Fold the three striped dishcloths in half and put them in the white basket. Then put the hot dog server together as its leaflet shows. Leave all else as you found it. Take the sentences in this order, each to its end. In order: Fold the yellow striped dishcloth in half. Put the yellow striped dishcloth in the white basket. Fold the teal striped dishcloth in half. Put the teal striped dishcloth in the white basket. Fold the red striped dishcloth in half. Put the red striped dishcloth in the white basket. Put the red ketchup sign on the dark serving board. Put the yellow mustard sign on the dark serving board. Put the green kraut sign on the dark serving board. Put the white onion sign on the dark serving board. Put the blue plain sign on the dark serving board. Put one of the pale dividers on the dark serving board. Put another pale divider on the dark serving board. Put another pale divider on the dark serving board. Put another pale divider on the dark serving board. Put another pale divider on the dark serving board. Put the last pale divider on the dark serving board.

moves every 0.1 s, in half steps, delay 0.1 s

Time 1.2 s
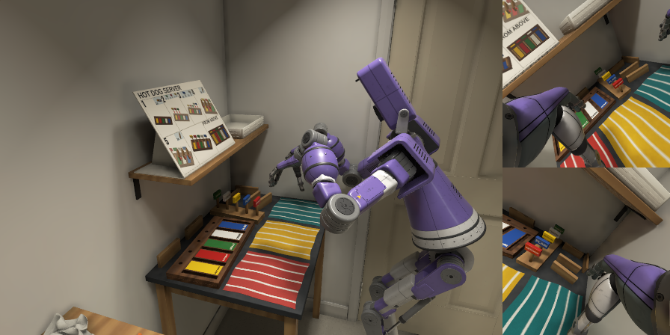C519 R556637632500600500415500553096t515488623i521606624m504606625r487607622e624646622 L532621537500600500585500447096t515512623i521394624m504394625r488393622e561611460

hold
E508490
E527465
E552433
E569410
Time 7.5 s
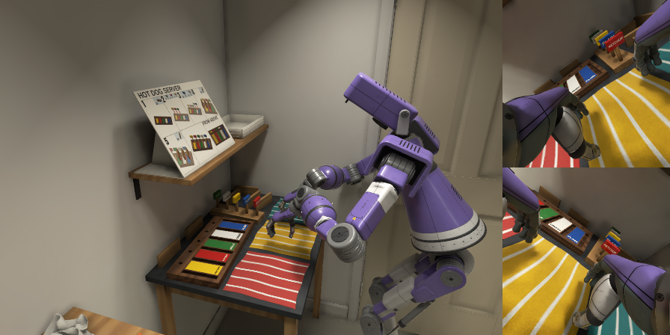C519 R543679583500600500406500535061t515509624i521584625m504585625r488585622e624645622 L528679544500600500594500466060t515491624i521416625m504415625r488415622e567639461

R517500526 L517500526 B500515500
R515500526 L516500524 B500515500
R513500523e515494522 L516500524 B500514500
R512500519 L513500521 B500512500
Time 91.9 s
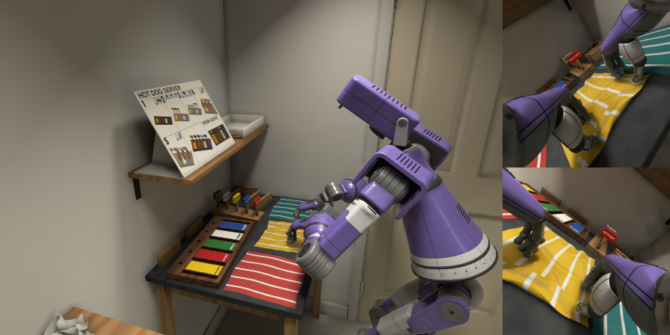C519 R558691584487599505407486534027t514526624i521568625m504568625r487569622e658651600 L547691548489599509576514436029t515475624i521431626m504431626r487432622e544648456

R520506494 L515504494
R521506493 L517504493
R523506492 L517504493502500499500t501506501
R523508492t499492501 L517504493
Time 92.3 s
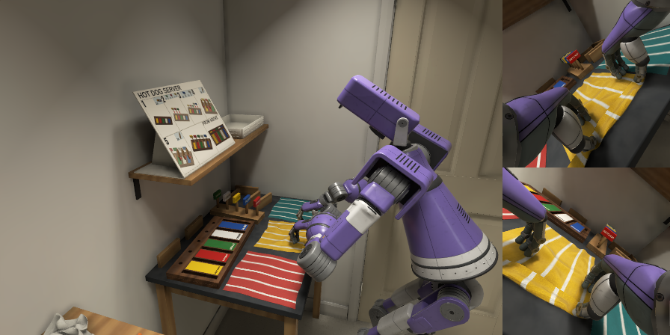C519 R562691582487599505407486535029t515524624i521568625m504568625r487569622e661651600 L550691546490599509576514436030t515476624i521431626m504431626r487432622e545649455

R523508492 L517504493t501505501
R523506492 L517506493t501504501
R523506492 L517504493
R522508490 L519504492
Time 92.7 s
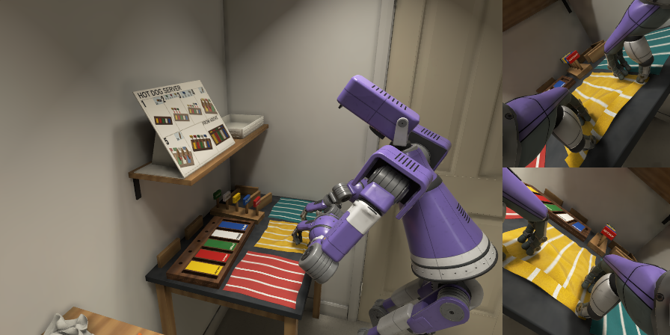C519 R566691581487599505407486535028t515525624i521568625m504568625r487569622e664651599 L553691545490599509576514436027t514474624i521431626m504431626r487432622e546650455

R520508491 L518504495
R520506491 L516504496
R517506493 L513504495t502507501
R513506495 L512504496
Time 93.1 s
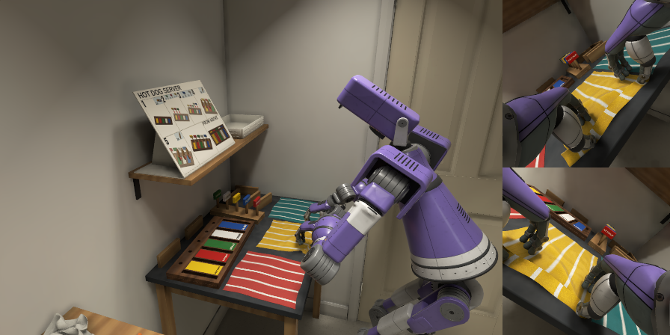C519 R569691579487599505407486534027t514526624i521568625m504568625r487569622e668651599 L556691544490599509576514436027t514474624i521431626m504431626r487432622e548651454

hold
Lt502508501
Rt500490501
Lt502509502
Rt501489501
Rt501489502
L504506498
R506502499499498498500 L505500497t503509501
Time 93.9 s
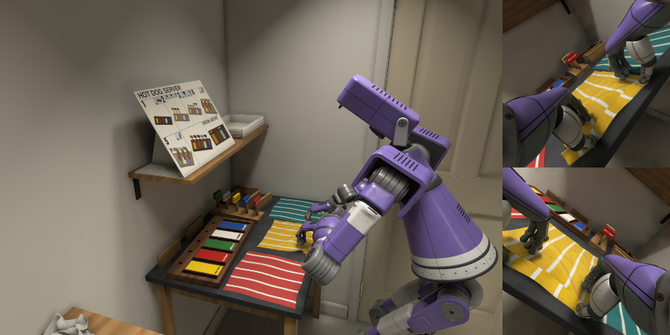C519 R570691579487599505407486534028t515525625i521568625m504568625r487569622e669651599 L557691544490599509576514436027t515474625i521431626m504431626r487432622e548652454

R512494496 L509490495t503510501
R511482494498500496500 L506478494497498499500
R503470496498500496500t500502499 L501468497496496497500t499499499
R491466500499500494500t500508498 L492464498496492497500t498493499
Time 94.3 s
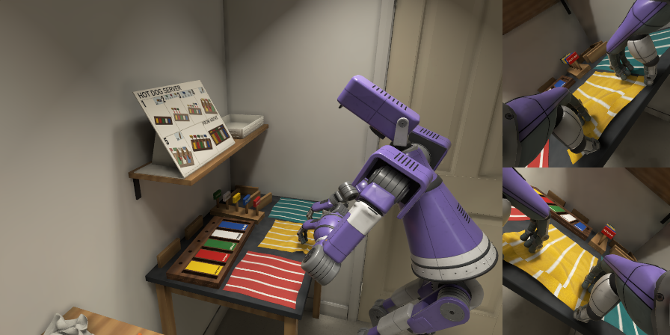C519 R572687578489599504407488534037t515517626i521568625m504568625r487569622e668650600 L558687543491599508577512437036t517482625i521431626m504431626r487432622e548652456

R480464501499500494500t500508498 L479464495495488496500t498493499
R471466504497500495500 L469466496496486493500
R464474506497500495500 L463474499497486495500e482486512
R464482506499500494500 L465482498496486497500e485486510
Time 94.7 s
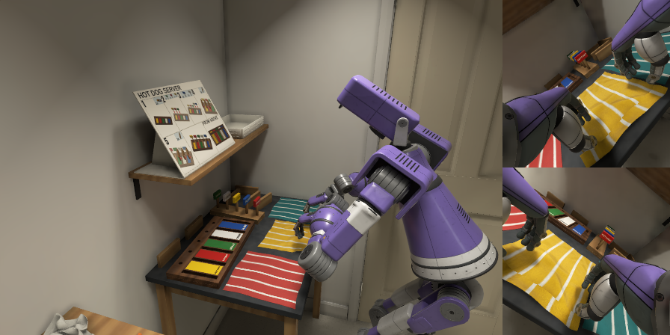C519 R566680579493600502406493534029t515524624i521568625m504568625r487569622e659649602 L552680542494600504583507444029t515476625i521431626m504431626r487432622e545650458

R471488504 L470488500496488497500
R481492503499500498500 L482494501
hold
hold
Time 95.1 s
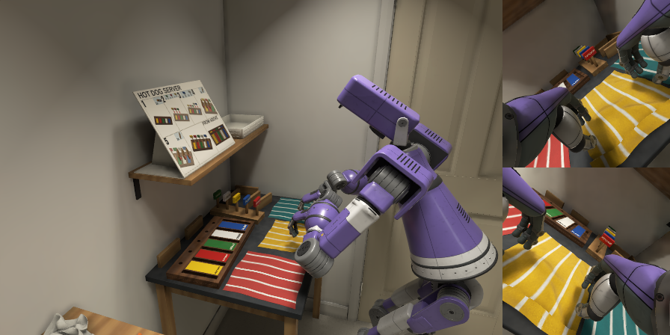C519 R562678580496600502406495534029t516524624i521568625m504568625r487569622e654649602 L548678542495600502586505449029t515475625i521431626m504431626r487432622e544648459

hold
R493504504499500498500 L492504502499496498500
R485508506498502496500 L481508503500492496500
R477512508498504496500 L472512506499488494500
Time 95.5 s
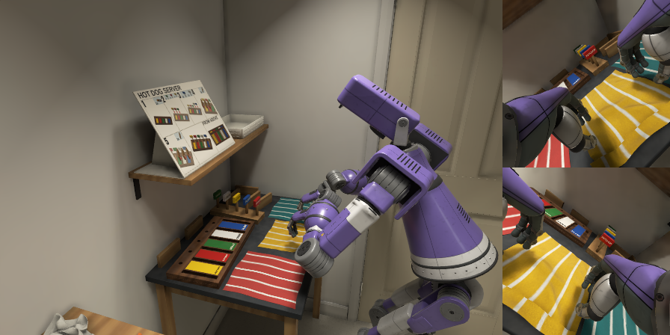C519 R560679580497600501406497535029t516524624i521568625m504568625r487569622e652649601 L546679542497600502587504451029t515475625i521431626m504431626r487432622e544648459

R473516510500504496500 L467516506497488495500
R473520510500504496500 L468522508498488496500
R478526510498502496500 L472526506498490496500
R485530506498502496500 L481530503498494496500
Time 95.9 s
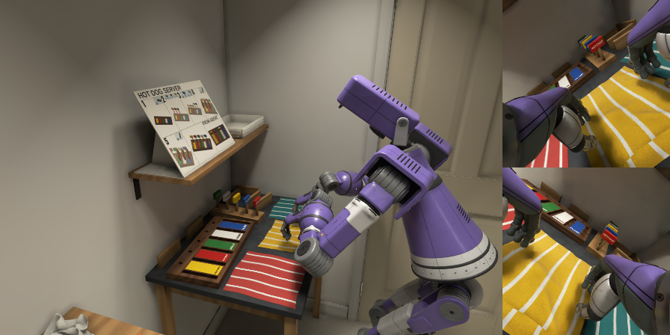C519 R555683582500600500407500537029t516524624i521568625m504568625r487569622e647650600 L539683543500600500591500459029t515475625i521431626m504431626r487432622e544649461

R492530502 L489530501499496498500
R497528499e504504498 L494528501
R500528500 L498526501
R501520502 L500522500
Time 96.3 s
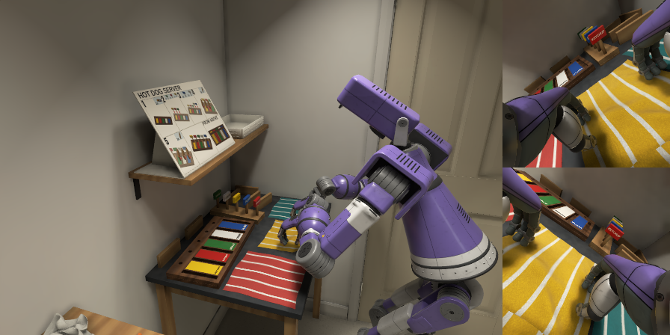C519 R554690583501600500407501538029t515524624i521568625m504568625r487569622e647651599 L538689544501600500592499461029t515475625i521431626m504431626r487432622e545650460

R500514500 L500514500
R500508500 L500508500
hold
Ri500501500r500498500
